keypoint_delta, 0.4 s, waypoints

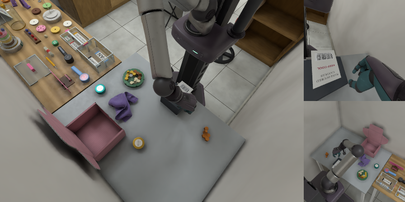R 178 717 321, 1 100 1, 100 -1 -2, 10, tips 15 29 124, 15 65 125, 7 43 74, -10 40 66, -21 39 59. Base. Camera 823, 3 90 43, 100 -4 0

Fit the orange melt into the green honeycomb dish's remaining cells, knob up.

R622531404493500491500501507t500500500i500500500m500501499r500500500l500500500 B500500500
